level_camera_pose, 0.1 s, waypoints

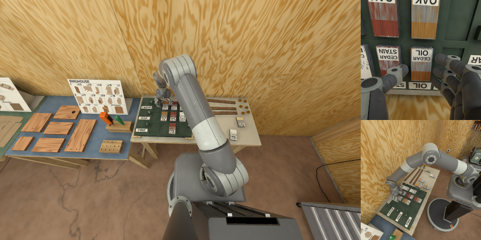R -127 814 633, -1 100 1, -100 -1 4, 54, tips 0 -39 176, 30 38 178, 0 38 178, -30 37 178. Base. Camera 880, 0 87 50, 100 0 0
R468703408499600501400499504054t500500500i500500500m500500500r500500500 B500500500

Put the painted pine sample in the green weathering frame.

R474697405500600500400500504054i500499500 B500500499
